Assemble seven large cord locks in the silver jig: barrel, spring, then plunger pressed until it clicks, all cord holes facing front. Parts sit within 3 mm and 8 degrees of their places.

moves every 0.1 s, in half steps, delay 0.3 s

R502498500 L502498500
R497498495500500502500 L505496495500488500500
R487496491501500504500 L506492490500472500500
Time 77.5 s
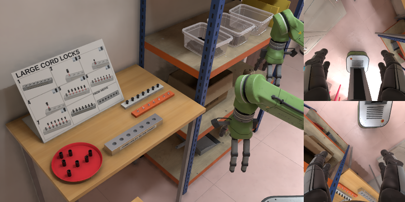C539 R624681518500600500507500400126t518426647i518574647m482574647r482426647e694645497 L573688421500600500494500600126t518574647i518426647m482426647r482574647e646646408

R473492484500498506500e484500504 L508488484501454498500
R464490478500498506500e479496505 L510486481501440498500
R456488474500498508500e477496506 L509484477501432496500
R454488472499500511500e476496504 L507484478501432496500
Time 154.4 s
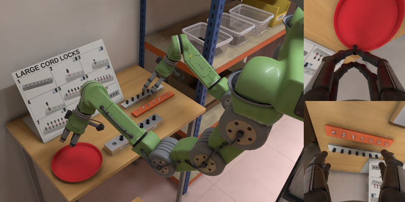C539 R511708536467592520448500414126t518426647i518574647m482574647r482426647e589686486 L431711447455589505490500400008t519513646i518489646m482493646r482504647e520687409

L536500512500540500500
L536498512500540500500
L539498512500540500500
L539498512502540499500
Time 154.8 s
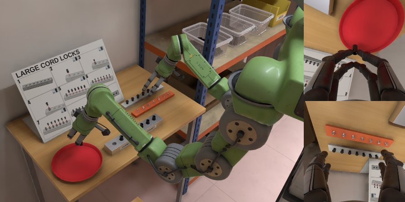C539 R511708536467592520448500414126t518426647i518574647m482574647r482426647e589686486 L439711450458589517461500408008t519513646i518489646m482493646r482504647e525690406

L538498511502540499500
L538500511499540498500
L539500512499542498500
L537498513500542500500
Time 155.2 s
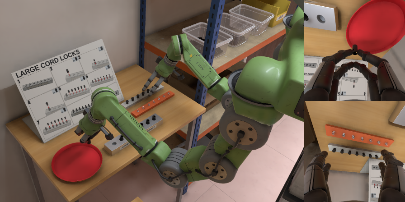C539 R511708536467592520448500414126t518426647i518574647m482574647r482426647e589686486 L447711453465589529436500423008t519513646i518489646m482493646r482504647e528692403

L538500511500540500500
L538498511500540500500
L538498511502540499500
L538500511502540499500i501515493
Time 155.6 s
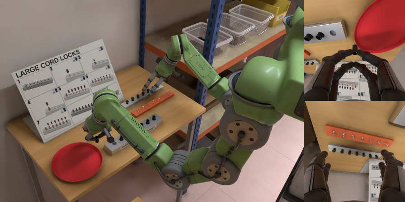C539 R511708536467592520448500414126t518426647i518574647m482574647r482426647e589686486 L455711456475589538416500445008t519513646i518489646m482493646r482504647e530693402

L540498510500540500500
L538498511500540500500i501515493
L535500510499538498500i501515493
L529506507499528498500i501515493
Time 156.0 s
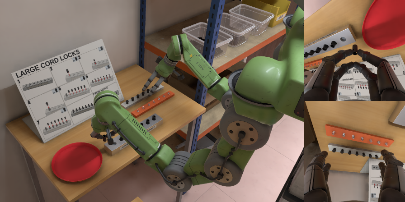C539 R511708536467592520448500414126t518426647i518574647m482574647r482426647e589686486 L463711459487589544404500471008t519513646i518489646m482493646r482504647e531693401

L518516504500518500500i501515493
L510518501502510499500i501515493
L504510500i501515493
Li501515493
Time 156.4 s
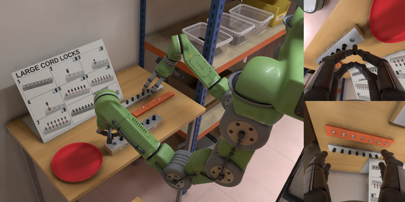C539 R511708536467592520448500414126t518426647i518574647m482574647r482426647e589685486 L470712461498589545400500497008t519513646i518489646m482493646r482504647e531692401

Li502515493
Li502515493
Li502515493
Li502515493
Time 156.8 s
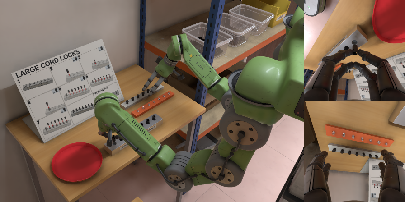C539 R511708536467592520448500414126t518426647i518574647m482574647r482426647e589686486 L471714461501589546400500501008t519513646i518489646m482493646r482504647e532693401

Li502515493
Li502515493
L502506499498502501500i502515493
L504516500498504501500i502515493
L505522502500504500500i502515493
L504520500i502515493
L502518499i502515493
L502516499i502515493
L502512499i502515493
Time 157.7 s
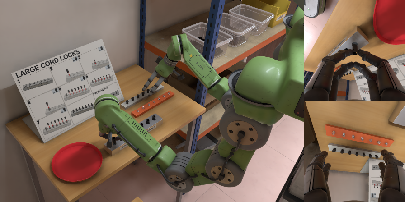C539 R511708536467592520448500414126t518426647i518574647m482574647r482426647e589686486 L471717462501589545400500503008t519513646i518489646m482493646r482504647e533693401

Li502515493
Li502515493
Li502515493
Li502515493
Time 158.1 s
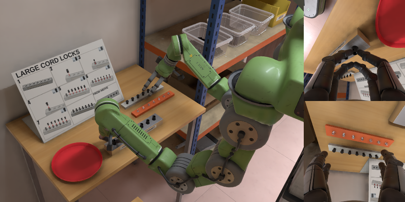C539 R511708536467592520448500414126t518426647i518574647m482574647r482426647e589686486 L472721462502589545400500503008t519513646i518489646m482493646r482504647e534694400

Li502515493
Li502515493
Li502515493
Li502515493
Li502515493
Li502515493
Lt499489495i502515493
Li502515493
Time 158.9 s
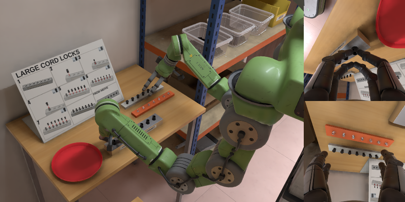C539 R511708536467592520448500414126t518426647i518574647m482574647r482426647e589686486 L472721462502589545400500503008t519513646i518489646m482493646r482504647e534694400

Lt500490496i502514494r500484492
R496498493499498498500t500506500i500494500m500494500r500506500 Lt500495498i501507497m500508497r500492496
R486500483496492493500t500512500i500489500m500489500r500511500 L502500499t501500500i500501500m500500501r500500501
R474500474494486490500t500511500i500489500m500489500r500511500 Lt500501500i500499500m500499500r500501500
R464500465492482486500t500509499i500490499m500490499r500511499 Lt500502500i500499500m500499500r500501500
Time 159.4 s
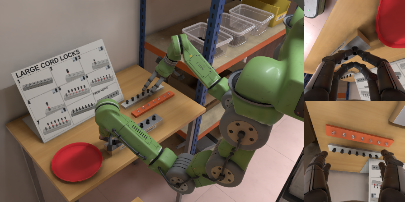C539 R511708536467592520448500414126t518426647i518574647m482574647r482426647e589686486 L472721462502589545400500503008t518513646i518489646m482493646r482504647e534694400

R458502459490482483500t500506500i500489500m500489500r500511500 Lt500502500i500498500m500498499r500502499
R457502457492480482500t500505500i500489500m500489500r500511500 Lt500503499i500497499m500497499r500503499
R459502456492480482500t500505500i500488500m500488500r500512500 L502498499t500506500i500494500m500491500r500510500
R459500456492480482500t500507500i500489498m500489498r500511498 L502492499t500504500i500495500r500512500
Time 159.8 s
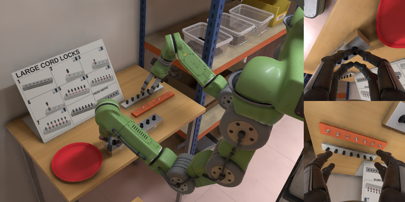C539 R506708531472595514456500410106t518439647i518561647m482561647r482440647e584682487 L472721462502589545400500503012t518515646i518487646m482491647r482506647e534694400

R459500456494480481500t500508500i500489493m500489493r500511493 L502484499t500501500m500493500
R459500456495478482500t500508500i500488487m500488487r500512487 L502474499t500498500m500497500
R463510459495480482500t500509497i500488486m500488486r500512486 L499460498500502500500
R466522464496482484500t500509494i500489491m500489491r500511491 L495446496
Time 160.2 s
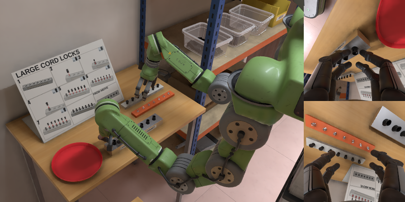C539 R497709522484599505469500405084t518447647i518546646m482546646r482454646e573674488 L472721462502589545400500503022t518520646i518482646m482484646r482514647e534694400

R476536474499488489500t500509490i500489496m500489496r500510496 L478442482500510500500
R489546485500494496500t500511487i500490499m500490499r500509499 L455448466500522500500
R499550494t500511490i500488499m500488499r500512499 L434464452500530500500
R502548499t500509495i500495500m500495500r500505500 L423482445500534500500
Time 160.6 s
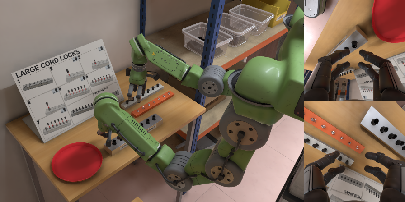C539 R489712514498600500483500401056t518458644i518531632m482531632r482470632e561667487 L471713461502589545400500504021t518519646i518481646m482482646r482519647e531692401

R503542501t500507498i500495500m500495500r500505500 L419494442500536500500
R503532501t500506499i500497500m500497500r500503500 L421498441500536500500
R503518501t500506500 L426498443499532503500
Rt500505500 L434498448499530503500
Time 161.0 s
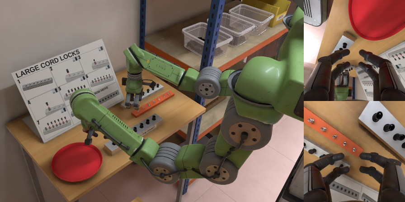C539 R487722512500600500486500401031t518472631i518519631m482519631r482481631e560669487 L459706452511589544403500523021t518519646i518481646m482482646r482519647e518682401

R504500500t500505500 L451504463499522503500
Rt500503500 L472514479499512503500
Rt500503499i500494498m500494498r500506498 L491518492499506503500
Rt500502500i500499500m500499500r500501500
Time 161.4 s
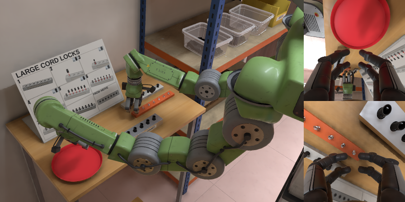C539 R487727512500600500486500401021t518479631i518516631m482516631r482484631e560671486 L443706440521589541411501546021t518519646i518481646m482482646r482519647e503669398

Rt500503498i500496498m500496498r500504498
Rt500501500i500503501m500503501r500497501
hold
Rt500500501r500497501
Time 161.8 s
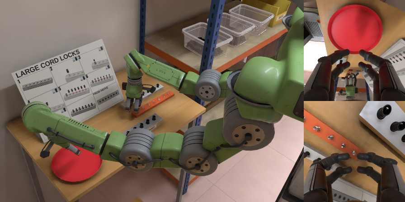C539 R487727512500600500486500401014t518483630i518513630m482513630r482487630e561671486 L439709437524589539414500551021t518519646i518481646m482482646r482519647e499666398

hold
L505498502
hold
hold
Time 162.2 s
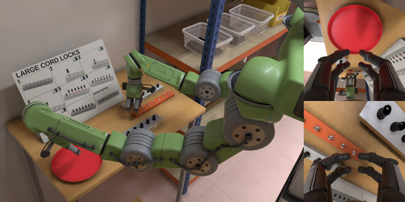C539 R487727512500600500486500401015t518484630i518515630m482515630r482485630e561671486 L439709438523589539414500551021t518519646i518481646m482482646r482519647e499667398

hold
R503510501
R501520502
R500522500
R503516501
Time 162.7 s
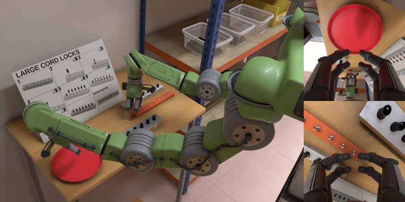C539 R487727512500600500485500401015t518485630i518516631m482516631r482484630e561671486 L439709438523589539414500551021t518519646i518481646m482482646r482519647e499667398

R503508501
hold
hold
R504500500500498500500t500503500i500498500m500497500r500503500
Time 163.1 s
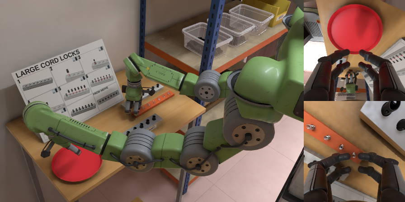C539 R487731512500600500486500401015t518485630i518516631m482516631r482484630e560672486 L439709438523589539414500551021t518519646i518481646m482482646r482519647e499667398

Rt500506500i500495500m500495500r500505500
hold
Rt500504500i500495500m500495500r500505500
Rt500498500i500500501m500495500r500505500
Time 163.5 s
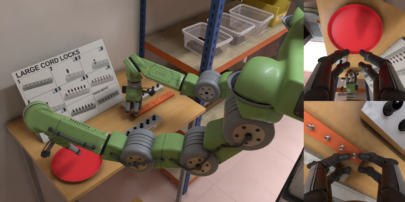C539 R487732512500600500486500401012t518486630i518515630m482514631r482486630e560672486 L439709438523589539414500551021t518519646i518481646m482482646r482519647e499667398

Ri500501500m500495500r500505500
Rm500495500r500505500
Rt500502500i500498499m500499499r500501499
Rt500504499i500494498m500496497r500504497
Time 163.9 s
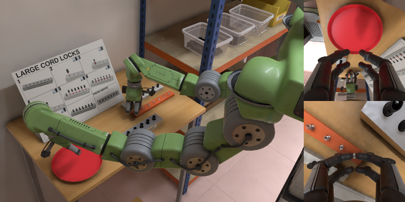C539 R487732512500600500486500401007t518489630i518511631m482508631r482492631e561672486 L439709438523589539414500551021t518519646i518481646m482482646r482519647e499667398

R502498499
Ri500494498m500496497
Rt500503499m500496498r500504498
R503492501t500504498
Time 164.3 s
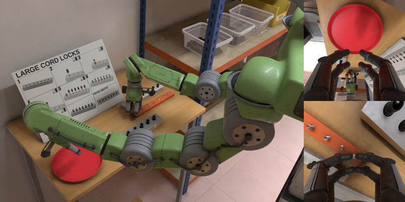C539 R487732512500600500486500401005t518490630i518510630m482506630r482493630e561672486 L439709438523589539414500551021t518519646i518481646m482482646r482519647e499667398

R503482501
R504464500
R508446498
R518428487
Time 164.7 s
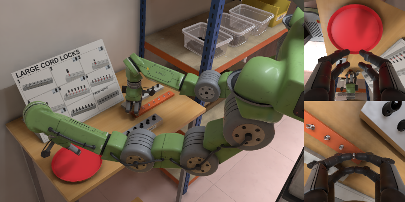C539 R487731512500600500486500401004t518490630i518510630m482506630r482494630e560672486 L439709438523589539414500551021t518519646i518481646m482482646r482519647e499667398

R532422475
R550440458
R563466446
R567488444
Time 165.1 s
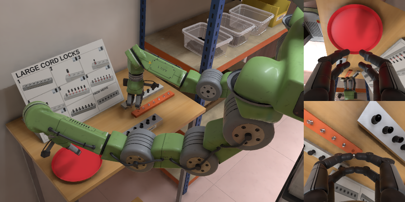C539 R489719510499600500486500401004t518490630i518510630m482506630r482494630e562670486 L439709438523589539414500551021t518519646i518481646m482482646r482519647e499667398

R559500450
R540512466
R522520483
R509516495t500503499i500496498
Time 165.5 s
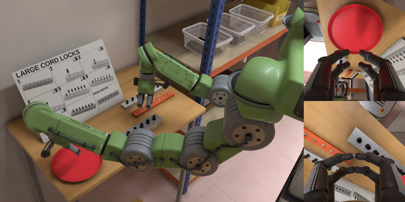C539 R501712500499600500486500401004t518490630i518510630m482506630r482494630e572673480 L439709438523589539414500551021t518519646i518481646m482482646r482519647e499667398

Rt500502499i500497499m500498499r500502499
hold
hold
R504498500
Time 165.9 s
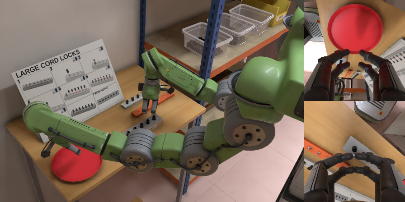C539 R505716496500600500486500401004t518490630i518510630m482506630r482494630e577676477 L439709438523589539414500551021t518519646i518481646m482482646r482519647e499667398

hold
hold
hold
hold
R502518499
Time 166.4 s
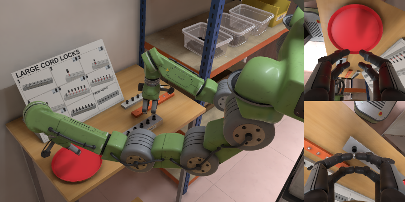C539 R505716496500600500486500401005t518490630i518510631m482506630r482494630e577676477 L439709438523589539414500551021t518519646i518481646m482482646r482519647e499667398

R502538499
R502540499
R503528501
R503514501
hold
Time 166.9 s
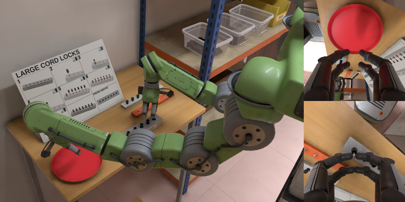C539 R505721496500600500486500401005t518490630i518510631m482506630r482494630e577678477 L439709438523589539414500551021t518519646i518481646m482482646r482519647e499667398

hold
R504498500
Rt500501499i500497498m500498499r500502499
R503500501t500501500i500499500m500499500r500501500
R503502501t500499500i500501500m500501500r500499500
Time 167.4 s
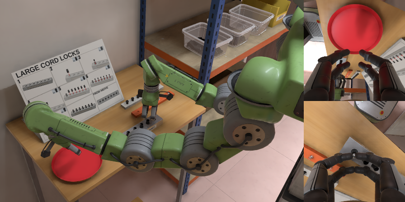C539 R505723496500600500486500401005t518490630i518510631m482506630r482494630e578680477 L439709438523589539414500551021t518519646i518481646m482482646r482519647e499667398

Rt500499500i500502500
Rt500498500i500502500m500502500r500498500
Rt500497500i500503500m500503500r500497500
Rt500494500i500505500m500507500r500493500
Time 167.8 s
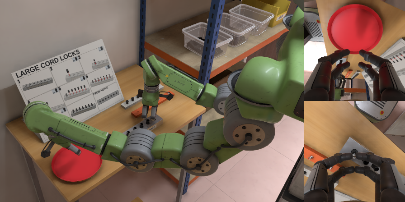C539 R505724496500600500486500401006t518489630i518511631m482507630r482493630e578680477 L439709438523589539414500551021t518519646i518481646m482482646r482519647e499667398

R503496501t500496500i500506500
R503490501t500499500i500505501m500505500
R503482501i500501500
R501476502i500499500
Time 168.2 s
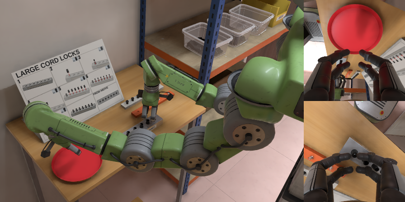C539 R505724496500600500486500401014t518484630i518514630m482512630r482488630e578680477 L439709438523589539414500551021t518519646i518481646m482482646r482519647e499667398

R491476521r500499500
R479482544
R465490568i500499500
R457498582
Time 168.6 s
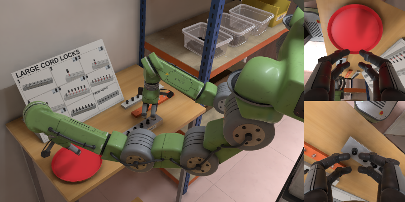C539 R505720497500600500486500401016t518484630i518517630m482515630r482485630e577679477 L439709438523589539414500551021t518519646i518481646m482482646r482519647e499667398

R459514578
R469530563
R484536537 L504496500
R494532515
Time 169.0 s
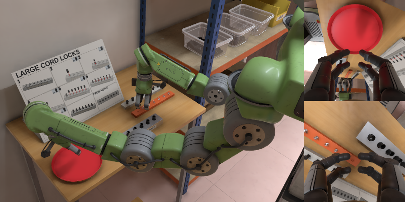C539 R497719511501600500486500401015t518484630i518516630m482515630r482485630e569674484 L439709438523589539414500551021t518519646i518481646m482482646r482519647e499667398

R501520502
hold
hold
hold
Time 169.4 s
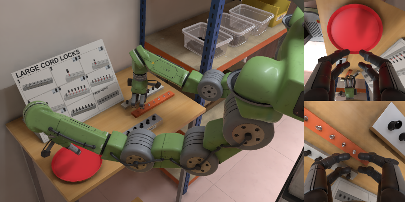C539 R493726518501600500486500401015t518484630i518515630m482515630r482485630e564673489 L439709438523589539414500551021t518519646i518481646m482482646r482519647e499667398

hold
R504512500
R504522500
R504524500
R502518499
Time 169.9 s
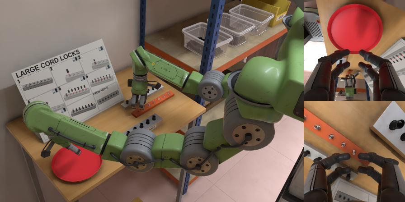C539 R493727518500600500486500401015t518484630i518515630m482515630r482485630e564674489 L439709438523589539414500551021t518519646i518481646m482482646r482519647e499667398

R503510501
hold
hold
hold
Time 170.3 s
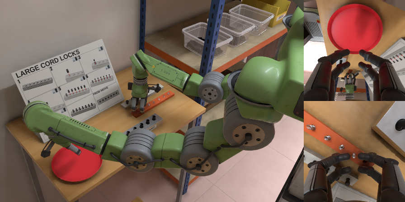C539 R493731518500600500486500401015t518484630i518515630m482515630r482485630e565675488 L439709438523589539414500551021t518519646i518481646m482482646r482519647e499667398

Rt500502500i500498500m500498500r500502500
Rt500505500i500496500m500495500r500504500
Ri500496500r500504500
Rt500504500i500496500m500495500r500505500
Rt500503500i500496500m500495500r500505500
Rt500498500i500501500m500495500
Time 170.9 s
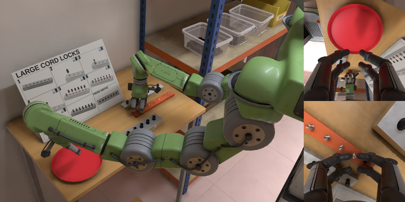C539 R493732518500600500486500401009t518488630i518513630m482512630r482487630e565675488 L439709438523589539414500551021t518519646i518481646m482482646r482519647e499667398

Ri500501500m500495500r500505500
Rt500499500i500499500m500500499r500501500
Rt500503499i500496499m500498498r500503498
Rt500504499i500494498m500496497r500504497
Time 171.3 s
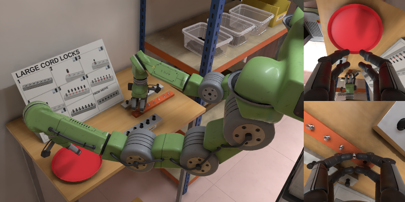C539 R493732518500600500486500401007t518489630i518511630m482507630r482492630e565675488 L439709438523589539414500551021t518519646i518481646m482482646r482519647e499667398

hold
Rt500503499
R502492499m500496498
R502482499t500503499
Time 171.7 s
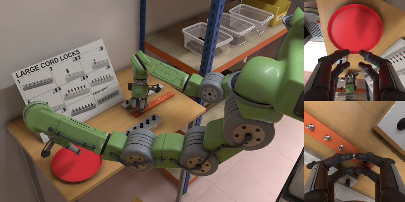C539 R493732518500600500486500401005t518490630i518510630m482506630r482493630e565675488 L439709438523589539414500551021t518519646i518481646m482482646r482519647e499667398

R503462498r500504498
R505442493
R509426472
R513422449
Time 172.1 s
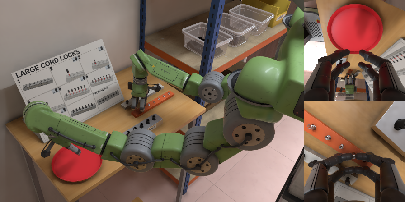C539 R493729517500600500486500401004t518490630i518510630m482506629r482493630e565675488 L439709438523589539414500551021t518519646i518481646m482482646r482519647e499667398

R518442426e511480466 Le497500502
R519468409
R520490406
R518502418
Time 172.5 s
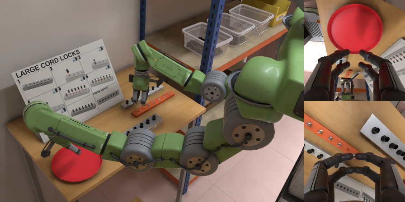C539 R495715510499600500486500401004t518490630i518510630m482506629r482493630e566672486 L439709438523589539414500551021t518519646i518481646m482482646r482519647e499667398

R514512444
R510520469
R505516488t500502499i500497499m500498499r500502499
hold
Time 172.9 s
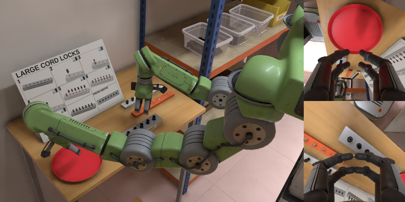C539 R498713492499600501486500401004t518490630i518510630m482506629r482493630e571673477 L439709438523589539414500551021t518519646i518481646m482482646r482519647e499667398

hold
hold
Rr500502499
hold
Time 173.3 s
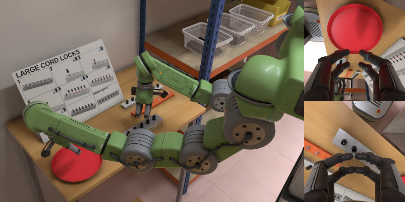C539 R499716490500600500486500401005t518490630i518510630m482506630r482493630e572675475 L439709438523589539414500551021t518519646i518481646m482482646r482519647e499667398

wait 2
R503518501
R504534500
R504538500
R503526501
R503514501
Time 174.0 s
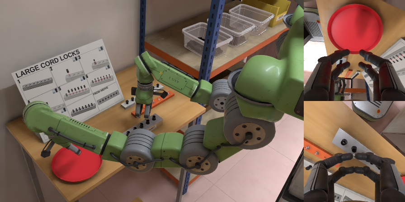C539 R499717490500600500486500401005t518490630i518510630m482506630r482493630e572675475 L439709438523589539414500551021t518519646i518481646m482482646r482519647e499667398

hold
hold
hold
hold
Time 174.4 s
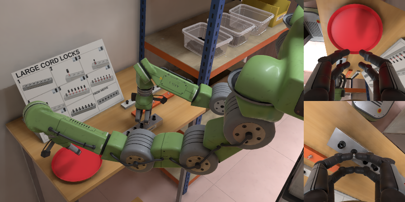C539 R499723490500600500486500401005t518490630i518510630m482506630r482493630e573678475 L439709438523589539414500551021t518519646i518481646m482482646r482519647e499667398

hold
R504498502
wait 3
Rt500501500i500498500m500499500r500501500
R503500501t500499500i500499500m500499500r500501500
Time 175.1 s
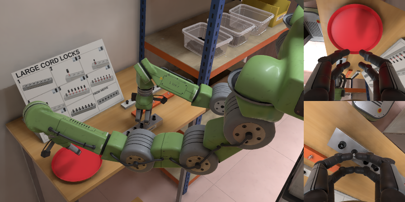C539 R499723490500600500486500401005t518490630i518510630m482506630r482493630e573679475 L439709438523589539414500551021t518519646i518481646m482482646r482519647e499667398

Ri500501500m500501500r500499500
Rt500498499i500502499m500502499r500498499
Rt500498499i500503499m500503499r500497499
Rt500497500i500503500m500503500r500497500
R502496499i500503501m500507501r500494501
